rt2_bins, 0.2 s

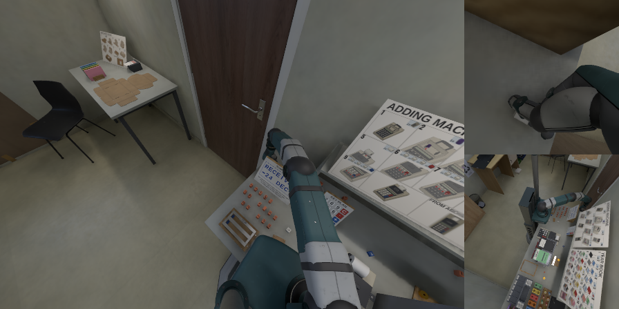R 614 364 10, 54 -26 -80, -71 36 -60, 0, tips 54 49 115, 20 47 121, 5 37 105. Base. Camera -2 218 850, 46 36 -81, 62 -79 0

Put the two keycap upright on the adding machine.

0 128 128 128 128 128 128 255 128 128 128 128 128 128 128 128 128 128 128 128
